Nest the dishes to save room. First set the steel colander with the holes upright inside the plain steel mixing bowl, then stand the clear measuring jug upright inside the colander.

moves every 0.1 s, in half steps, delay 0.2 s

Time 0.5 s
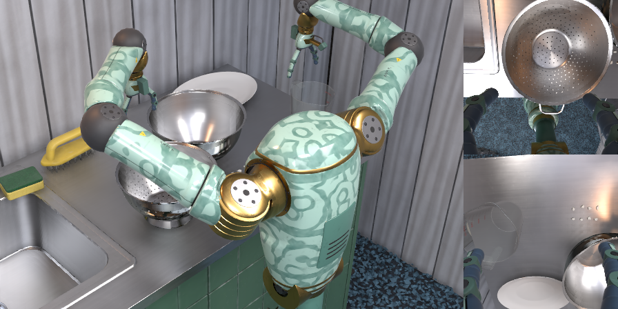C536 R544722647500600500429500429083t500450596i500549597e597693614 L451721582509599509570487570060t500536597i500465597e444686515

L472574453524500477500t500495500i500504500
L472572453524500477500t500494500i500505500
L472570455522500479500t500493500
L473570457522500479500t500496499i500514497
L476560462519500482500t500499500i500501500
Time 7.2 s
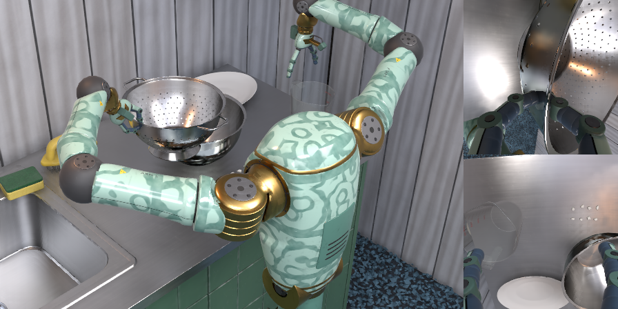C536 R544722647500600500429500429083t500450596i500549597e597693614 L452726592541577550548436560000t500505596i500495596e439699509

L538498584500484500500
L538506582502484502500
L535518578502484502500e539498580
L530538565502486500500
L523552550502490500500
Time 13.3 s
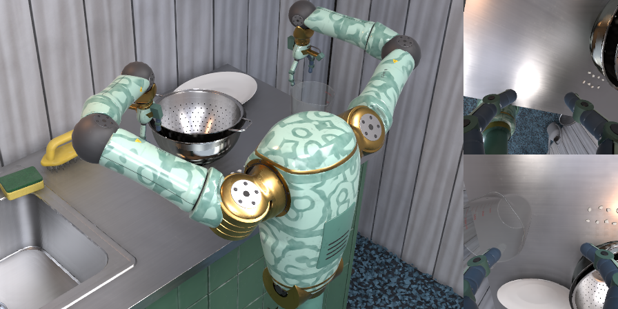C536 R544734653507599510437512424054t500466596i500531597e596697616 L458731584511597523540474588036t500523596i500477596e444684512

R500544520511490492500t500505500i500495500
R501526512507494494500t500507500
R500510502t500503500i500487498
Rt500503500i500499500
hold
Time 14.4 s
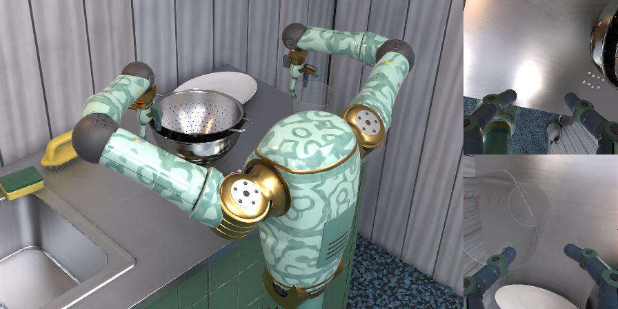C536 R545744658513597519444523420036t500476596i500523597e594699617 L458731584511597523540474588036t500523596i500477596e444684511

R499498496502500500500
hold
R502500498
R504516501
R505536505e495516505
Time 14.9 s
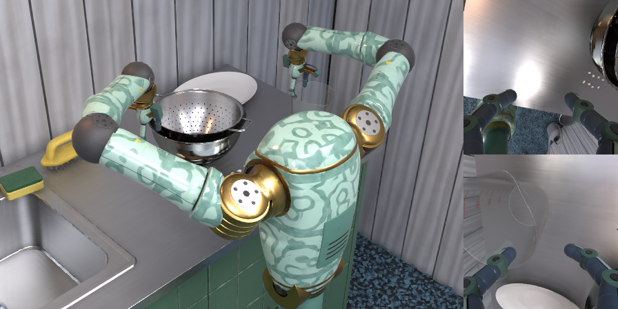C536 R545744658513597519444524420036t500476596i500523597e594699617 L458731584511597523540474588036t500523596i500477596e444684511

R506546509e497524505
R506550509t500505500i500495500
R506548509
R506542507t500505500i500495500
R505526503t500505500i500495500
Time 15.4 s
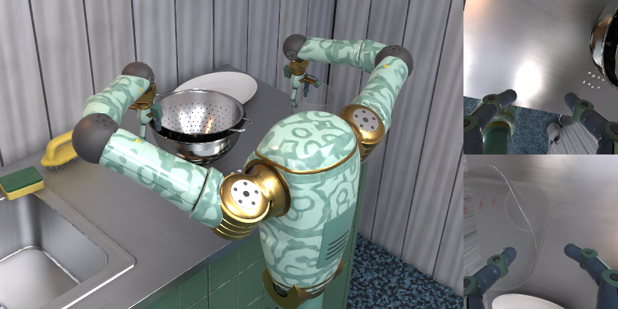C536 R546756661514597519444524420032t500478596i500521597e593704618 L458731584511597523540474588036t500523596i500477596e444684511

Rt500502499i500496499
Rt500512496i500482493
Rt500503500i500495499
Rt500510497i500486495
Rt500501502i500501503
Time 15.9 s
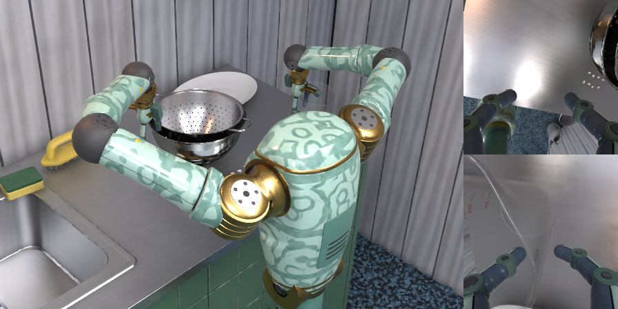C536 R547760662513597519444524420009t500488594i500508594e593705619 L458731584511597523540474588036t500523596i500477596e444684511

Rt500501502i500501503
Rt500501502i500507503
Rt500504501
Rt500505500
Rt500505500
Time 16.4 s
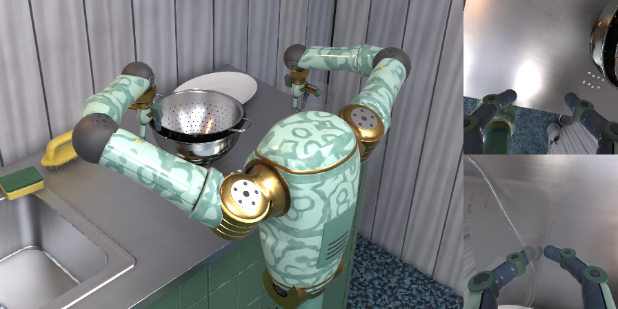C536 R547760662513597519444524420006t500492597i500510597e593705619 L458731584511597523540474588036t500523596i500477596e444684511

Rt500510494i500483492
Rt500519486i500470479
Rt500523479i500465468
Ri500468471
Rt500523480
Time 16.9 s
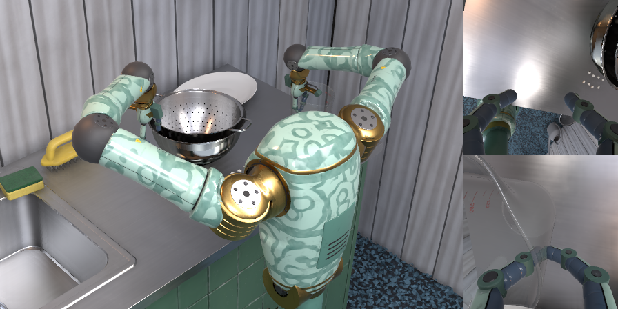C536 R547760662513597519444524420000t500498595i500506595e593705619 L458731584511597523540474588036t500523596i500477596e444684511

hold
hold
R499480496
R499458496
R499436496
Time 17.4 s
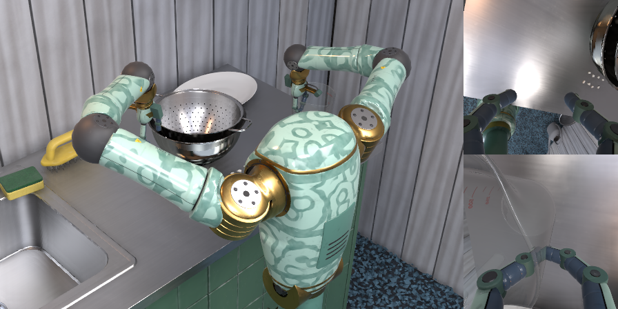C536 R547759662513597519444523420000t500498595i500506595e593705619 L458731584511597523540474588036t500523596i500477596e444684511

R497420495
R488414492
R478412490
R471418490
R467426487e465462507
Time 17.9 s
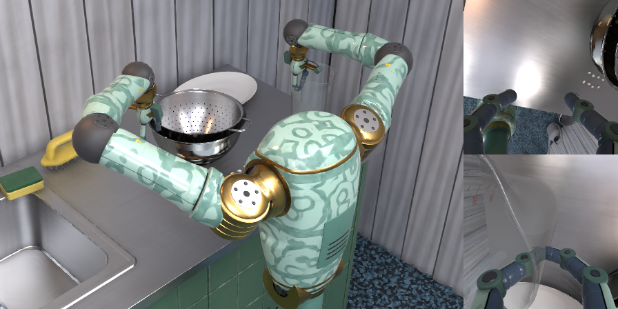C536 R544739661513597519444523420000t500498595i500506595e592700618 L458731584511597523540474588036t500523596i500477596e444684511

R468440486
R477458488
R488478492
hold
hold
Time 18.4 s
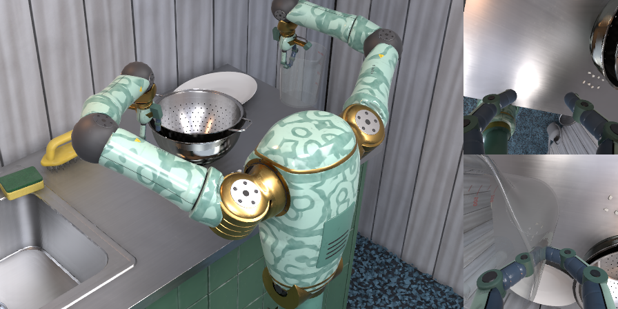C536 R537725659513597519444523420000t500498595i500506595e586693619 L458731584511597523540474588036t500523596i500477596e444684511

hold
hold
R483488489500492500500
R466478483500484500500
R448476474502476500500 L499498496
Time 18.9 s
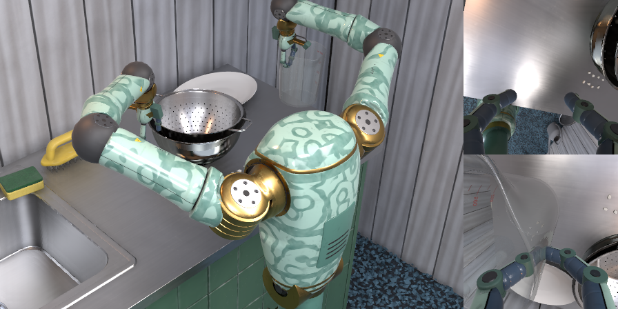C536 R536725658513597519446523419000t500498595i500506595e585693620 L458731584511597523540474588036t500523596i500477596e444684511

R434478469502468502500
R427484464502464502500
R425492465502466502500e449480502
R425496465500466502500e447482501
R427496464500464502500e447486501
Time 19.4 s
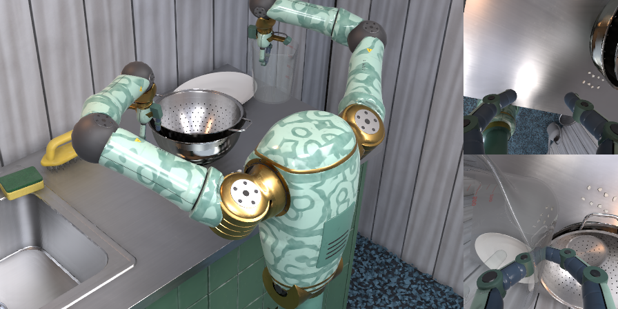C536 R515721650505597523474524406000t500498595i500506595e575688621 L458731584511597523540474588036t500523596i500477596e444684511

R427496464502464502500
R425498465502466502500
R425500465500466502500
R429508466500464502500
R439532470502468502500
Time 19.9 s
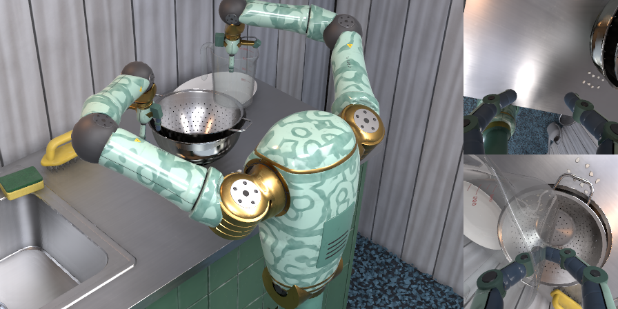C536 R496721642496597524503524403000t500498595i500506595e560686620 L458731584511597523540474588036t500523596i500477596e444684511

R450554476502472502500
R468558484500480502500e472522502
R484548491500488502500e484516501
R494526493
R501506496
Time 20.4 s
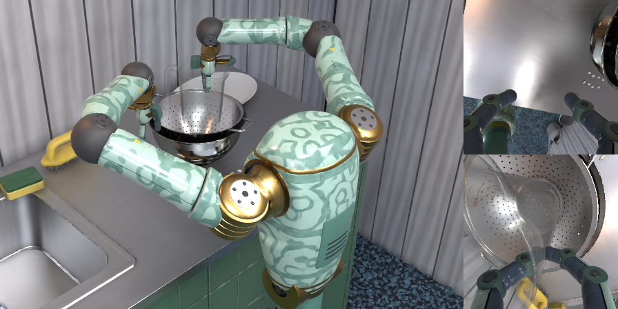C536 R484734637490597522526524406000t500498595i500506595e552690621 L458731584511597523540474588036t500523596i500477596e444684511

hold
hold
hold
hold
hold
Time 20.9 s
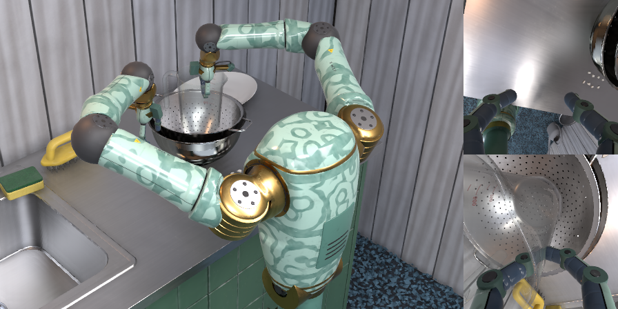C536 R484735637490597522525524406000t500498595i500506595e552691621 L458731584511597523540474588036t500523596i500477596e444684511

R504498499
hold
R502498498
hold
hold
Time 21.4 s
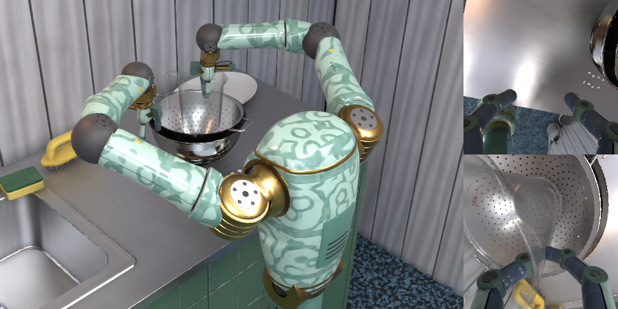C536 R484735637490597522525524406000t500498595i500506595e552691621 L458731584511597523540474588036t500523596i500477596e444684511

R502518498502498502500
R501538496504498501500
R503554495506500501500
R503560495506500501500
R502548498504500501500
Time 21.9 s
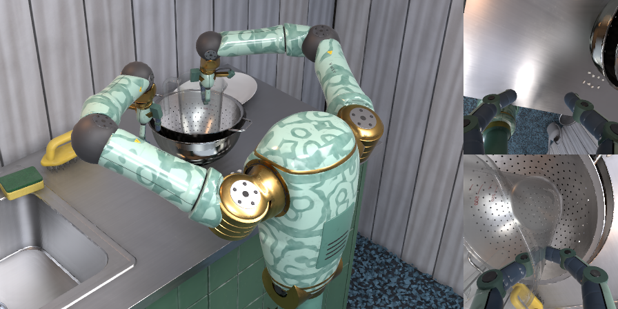C536 R484743637489596525526527407000t500498595i500506595e552694622 L458731584511597523540474588036t500523596i500477596e444684511

R502532498
R502516498
hold
hold
hold
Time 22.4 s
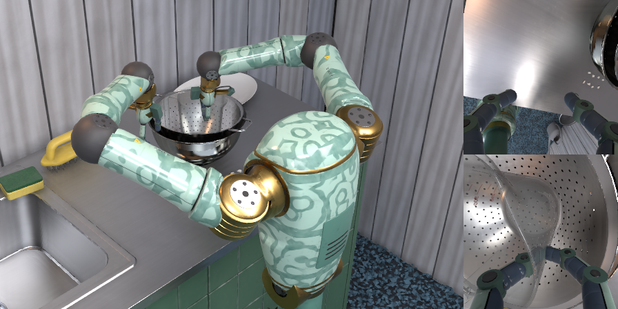C536 R484751637489596526526528408000t500498595i500506595e551698623 L458731584511597523540474588036t500523596i500477596e444684511

R502498498t500513491i500480488
Rt500501500i500499500
Rt500498500i500502500
Rt500496500i500504500
Ri500504500
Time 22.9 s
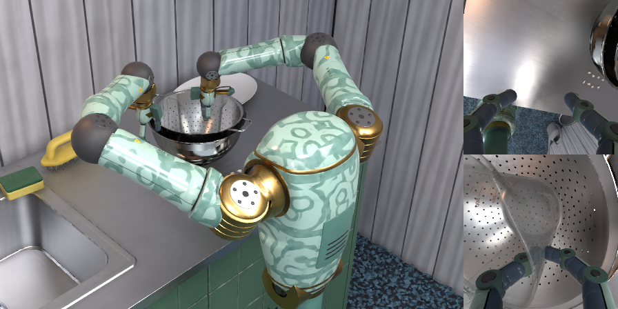C536 R484751637489596526526528408001t500496596i500507595e551698623 L458731584511597523540474588036t500523596i500477596e444684511

Ri500503500
Ri500500501
Ri500499500
R503488495t500486501i500510501
R506468489t500483501i500514501
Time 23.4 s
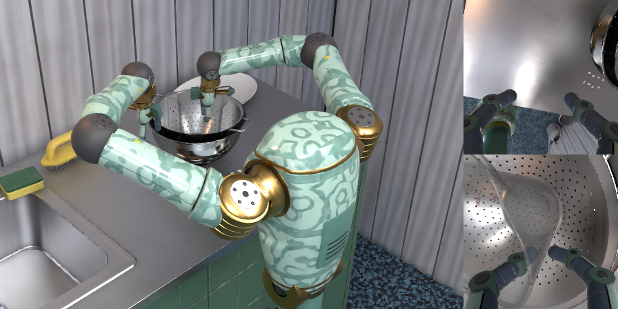C536 R484751637489596527526529408007t500492595i500510596e551698623 L458731584511597523540474588036t500523596i500477596e444684511

R510446481i500513501e509472496
R517428476t500493500e517464494
R537430474i500504500e536468497
R566450472e559478500
R586466472t500499500
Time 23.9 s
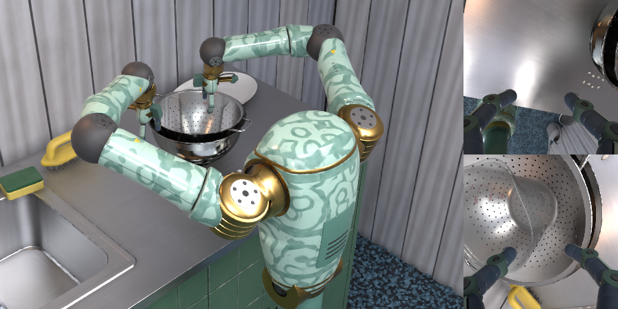C536 R490735631489596527526529408038t500475596i500524597e557691622 L458731584511597523540474588036t500523596i500477596e444684511

R595476474
R595480474
R590480473
R579482477
R561486481
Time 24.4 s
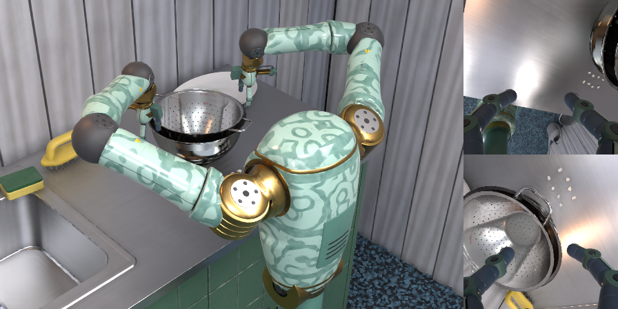C536 R515729625488596527526529408040t500474596i500525597e581692620 L458731584511597523540474588036t500523596i500477596e444684511

R538492486
R517496492
hold
R500498498
hold
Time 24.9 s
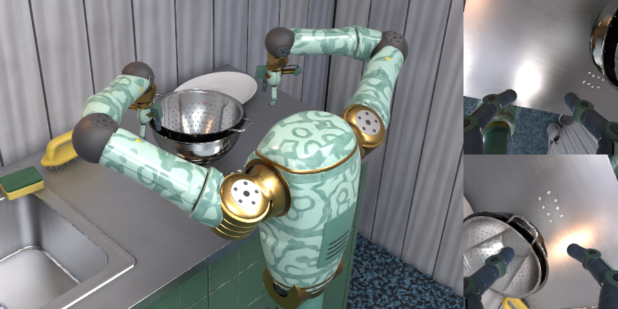C536 R522728623489596527526529408040t500474596i500525597e589695618 L458731584511597523540474588036t500523596i500477596e444684512

hold
hold
hold
hold
hold
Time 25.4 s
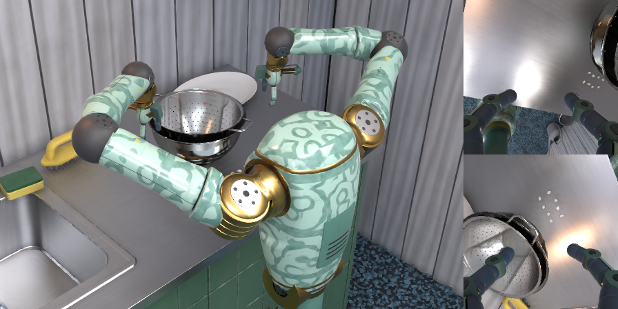C536 R522728623489596527526529408040t500474596i500525597e589694618 L458731584511597523540474588036t500523596i500477596e444684512

hold
hold
hold
hold
hold
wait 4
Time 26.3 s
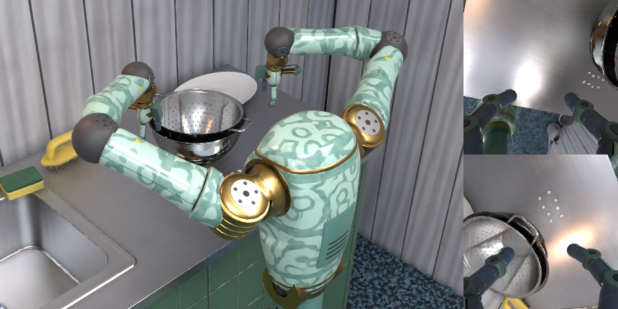C536 R522728623489596527526529408040t500474596i500525597e589694618 L458731584511597523540474588036t500523596i500477596e444684511

done
